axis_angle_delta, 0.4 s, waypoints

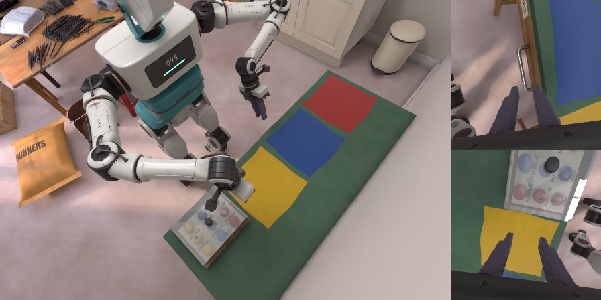R 581 -144 947, 1 15 -99, -100 -5 -2, 50. L 385 211 816, 35 0 -94, 94 -3 34, 28. Base. Camera 758 -288 1702, -38 26 -89, 72 69 -10

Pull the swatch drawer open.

right position: 1.6 2.3 -6.3; rotation: -0.01 0.27 -0.96 3.6
left position: 2.3 1.8 -8.6; rotation: -0.43 0.17 0.89 1.7
base: 0.0 0.0 0.0
